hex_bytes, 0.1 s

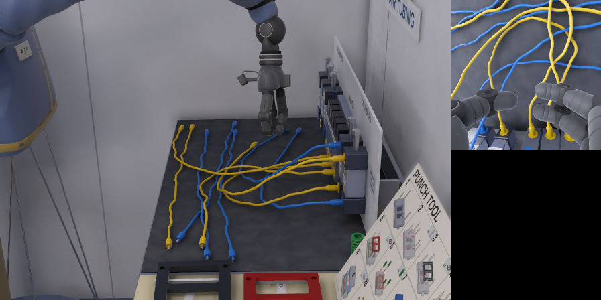R 98 673 1629, -1 96 -29, 29 28 92, 20, tips 0 -22 159, 15 20 160, -15 21 160. Base. Camera 821, -1 40 92, 100 3 0

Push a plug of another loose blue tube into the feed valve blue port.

83374781F7DB8368D5DEA800800800800800800800800800800800800
